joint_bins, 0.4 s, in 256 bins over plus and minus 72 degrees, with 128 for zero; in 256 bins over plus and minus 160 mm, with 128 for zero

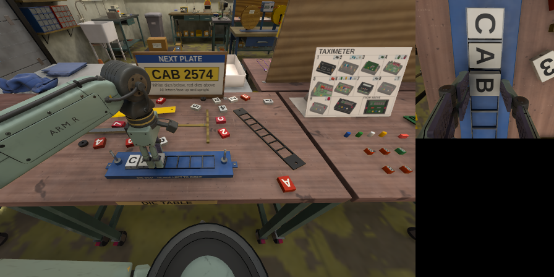R joints -98 110 66 126 -120 -96 -124, 525 163 55, 0 0 -100, 100 1 0, 46. Torso joints 550. Base. Head 0 45. Camera 238 0 422, 71 0 -71, 0 -100 0

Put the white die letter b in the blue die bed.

128 127 129 129 129 129 128 74 128 128 128 128 128 128
